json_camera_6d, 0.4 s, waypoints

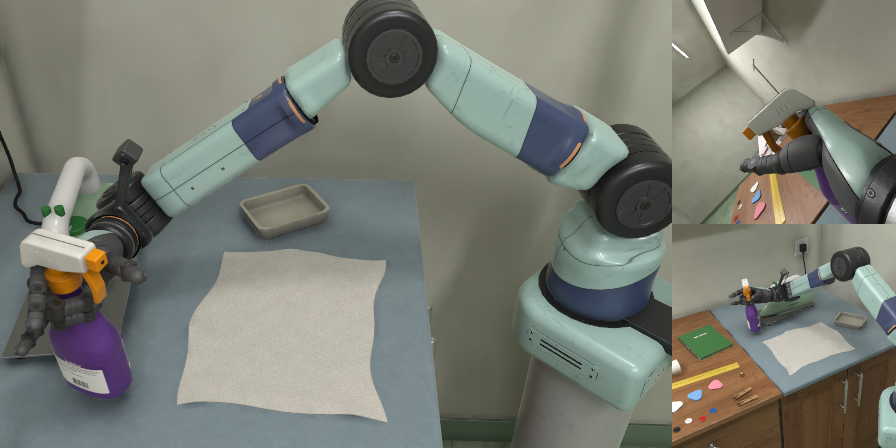R -243 90 669, 51 53 -68, -83 11 -54, 49, tips 55 2 121, 23 97 127, 6 34 70, -8 27 74, -29 104 102. Camera 635, 0 -82 -57
{"arm": {"position": [-0.243, 0.090, 0.669], "rotation": [0.210, -0.841, -0.499, -0.834, 0.112, -0.540], "gripper": 0.049, "thumb": [0.055, 0.002, 0.121], "index": [0.023, 0.097, 0.127], "middle": [0.006, 0.034, 0.070], "ring": [-0.008, 0.027, 0.074], "little": [-0.029, 0.104, 0.102]}}

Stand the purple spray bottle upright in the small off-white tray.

{"arm": {"position": [-0.239, 0.067, 0.675], "rotation": [0.229, -0.824, -0.518, -0.877, 0.056, -0.477], "gripper": 0.049, "thumb": [0.055, 0.002, 0.121], "index": [0.023, 0.095, 0.127], "middle": [0.006, 0.035, 0.067], "ring": [-0.008, 0.027, 0.069], "little": [-0.028, 0.104, 0.102]}}
